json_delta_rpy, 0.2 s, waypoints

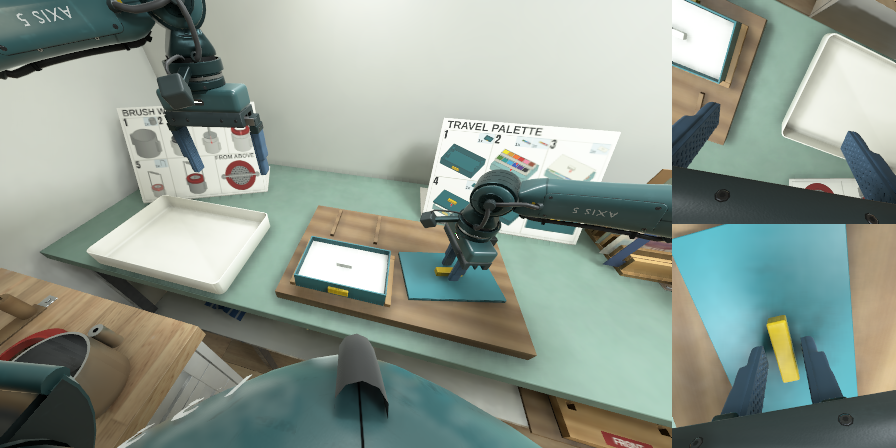R 433 -231 60, 1 -1 -100, 100 5 1, 31. L 454 219 287, 0 0 -100, 0 100 0, 110. Base. Camera 112 6 481, 73 6 -68, 8 -100 0

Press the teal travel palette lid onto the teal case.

{"right": {"position": {"x": 0.0, "y": 0.0, "z": -9.0}, "rotation": {"roll": 0.0, "pitch": -0.1, "yaw": 0.0}}, "left": {"position": {"x": 0.0, "y": 0.2, "z": 0.0}}, "base": {"forward": -0.2, "left": -0.1, "turn_left": 0.0}}
